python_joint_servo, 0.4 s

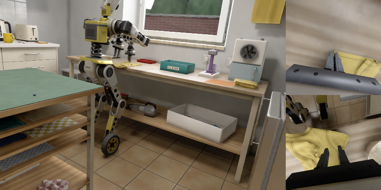R joints 69 3 -84 101 70 -88 -88, 319 106 874, -1 18 -98, -6 98 18, 29. L joints 81 15 -105 54 93 -71 42, 563 125 799, 0 0 -100, 6 -100 0, 4. Torso joints 397. Base. Camera -1353 -1382 1121, 80 54 -28, 58 -81 8
right.servo_j([1.202, 0.053, -1.467, 1.760, 1.216, -1.530, -1.538])
right.gripper.move(0.029)
left.servo_j([1.417, 0.264, -1.835, 0.938, 1.626, -1.238, 0.740])
left.gripper.move(0.004)
torso.move(0.397)
base.move(0.000, 0.000, 0.000)

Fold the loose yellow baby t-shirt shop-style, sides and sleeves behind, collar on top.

right.servo_j([1.184, -0.060, -1.472, 1.640, 1.183, -1.478, -1.545])
left.gripper.move(0.007)
